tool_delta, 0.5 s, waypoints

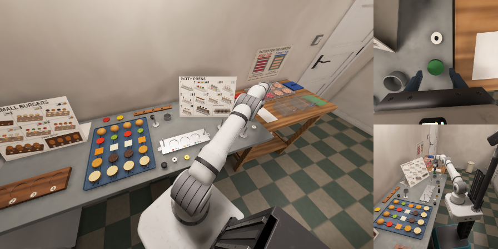R 487 640 704, 0 100 0, 94 0 34, 68. Base. Head -43 47. Camera 690, 0 73 68, 100 0 0

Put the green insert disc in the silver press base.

R500500530 B500500500
